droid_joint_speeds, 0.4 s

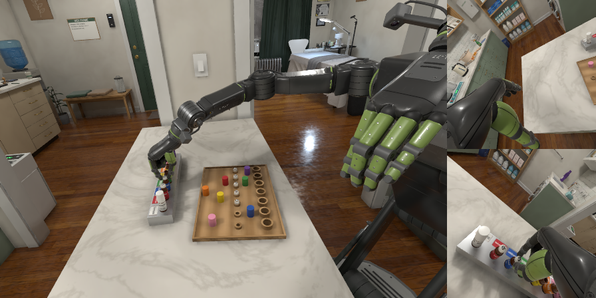R joints 86 41 -92 58 -116 53 -136, 692 -362 91, 4 -1 -100, 96 -28 4, 4, tips 15 32 125, 16 59 126, 6 45 65, -10 42 58, -22 40 53. L joints 113 41 -77 113 82 -98 71, 448 129 335, 0 0 -100, -100 0 0, 96, tips 15 12 123, 21 -106 124, 4 -106 125, -13 -107 122, -28 -104 102. Torso joints 452. Base. Camera 746 290 511, -33 -81 -48, -91 41 -6

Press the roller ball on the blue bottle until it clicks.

[0.06, 0.01, -0.04, 0.03, 0.03, 0.03, 0.01, 0.85, 0.000, -0.025, 0.000, -0.003, 0.029, 0.000, 0.000, -0.001, 0.006, 0.000, 0.000, 0.004, -0.001, 0.000, 0.004, 0.00, 0.00, 0.00, 0.00, 0.00, 0.00, 0.00, 0.00, 0.000, 0.000, 0.000, 0.000, 0.000, 0.000, 0.000, 0.000, 0.000, 0.000, 0.000, 0.000, 0.000, 0.000, 0.000, 0.000, 0.000, 0.000, 0.000]
